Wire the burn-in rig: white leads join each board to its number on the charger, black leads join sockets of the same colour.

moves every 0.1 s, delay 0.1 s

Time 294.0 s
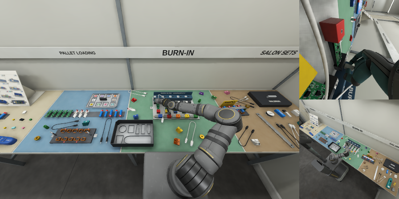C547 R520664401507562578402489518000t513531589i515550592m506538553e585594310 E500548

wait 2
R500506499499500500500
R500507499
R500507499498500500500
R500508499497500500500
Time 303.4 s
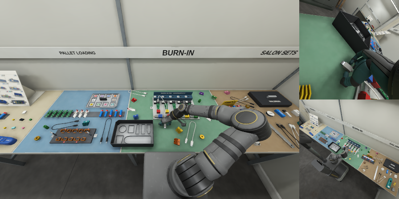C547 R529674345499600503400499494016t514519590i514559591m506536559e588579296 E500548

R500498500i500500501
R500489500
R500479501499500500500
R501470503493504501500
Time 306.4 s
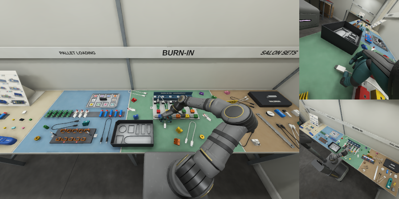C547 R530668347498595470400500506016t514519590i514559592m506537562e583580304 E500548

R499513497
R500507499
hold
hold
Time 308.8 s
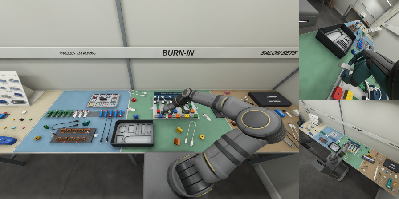C547 R530646353499600499400499504004t515526590i516549592m506537554e581566290 E500548

R506487561523499499500
R506492562523499499500
R506494563523499499500
R506495562523499500500
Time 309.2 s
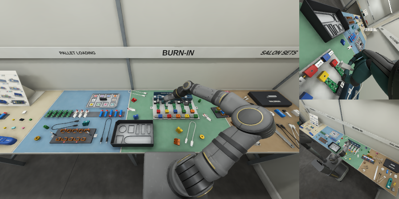C547 R532641375500596527400499502005t515526590i516549592m506538553e581570294 E500548

R507497562523499500500
R507501563521499499500
R507508562518499499500
R505520555512500499500
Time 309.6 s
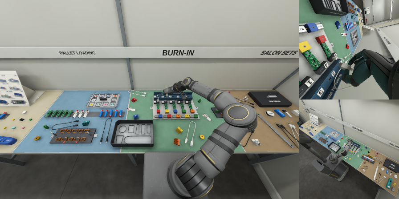C547 R535640398499586551400499500005t515526590i516549592m506538553e582578303 E500548

R504529546506500500500
R503533531
R502530518
R501524508
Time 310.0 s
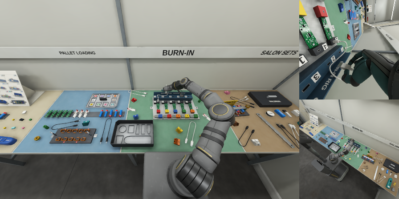C547 R536649414499582557400500499005t515526590i516549592m506538553e578591314 E500548

R500516503
R500509500
R500504500
hold
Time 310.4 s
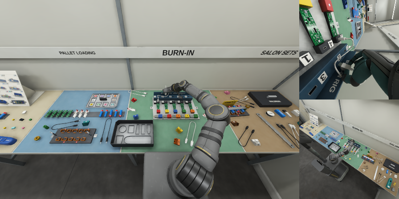C547 R536655415499582558400500500005t515526590i516549592m506538553e578596316 E500548

R500501500
hold
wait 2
R501500496507500500500
R500500492514501501500
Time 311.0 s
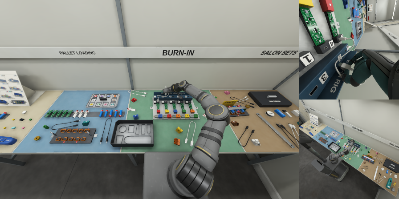C547 R536655415500582558400500500005t515526590i516549592m506538553e578596316 E500548

R501500488519501502500
R500499487520501502500
R500500488521501502500
R500500489520501501500
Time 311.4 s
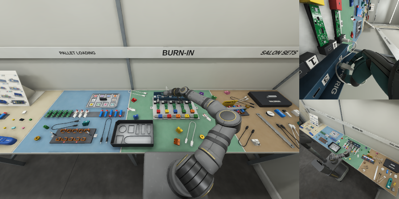C547 R536655412499567574400498501005t515526590i516549592m506538553e586597310 E500548

R500500492514501501500
R500501496
R500503499
R500505500
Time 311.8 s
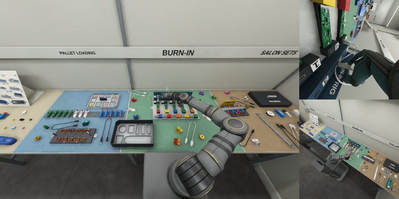C547 R536655410499554584400497501005t515526590i516549592m506538553e593604303 E500548

R500505501
R500503503
R500502506
R500500509
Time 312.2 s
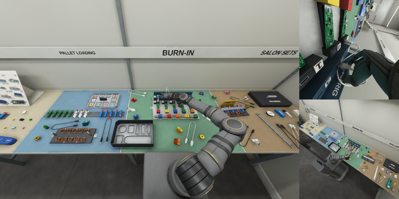C547 R536656410499555584400497501005t515526590i516549592m506538553e593605304 E500548

R500500510
R500500511
R500500509
R500499507
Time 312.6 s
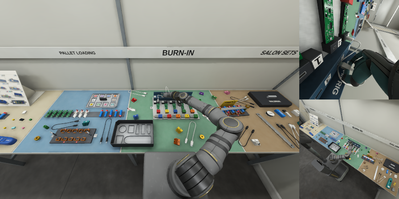C547 R536657414499555584400497501004t515526590i516549592m506538553e591606306 E500548

hold
hold
R501499498
R500499494
